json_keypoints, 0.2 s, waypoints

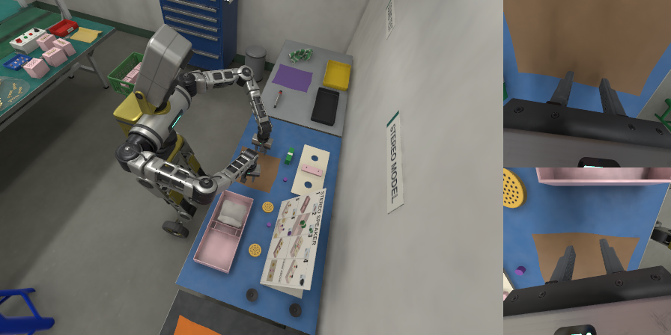R 445 22 866, 2 0 -100, -97 -24 -2, 41. L 449 251 823, 0 0 -100, -100 1 0, 43. Base. Camera 571 -568 1932, -10 53 -84, 95 31 8
{"right": {"points": [442.6, 21.7, 985.7, 474.5, 29.5, 866.3, 414.9, 14.8, 865.2]}, "left": {"points": [448.1, 250.4, 943.4, 417.1, 251.1, 823.2, 480.3, 250.2, 823.5]}, "base": [0.0, 0.0, 0.000]}

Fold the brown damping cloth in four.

{"right": {"points": [445.2, 46.6, 972.7, 477.0, 49.6, 853.0, 415.8, 44.2, 852.4]}, "left": {"points": [448.1, 250.7, 943.5, 417.1, 251.5, 823.4, 480.2, 250.1, 823.7]}, "base": [-0.3, 0.0, 0.000]}
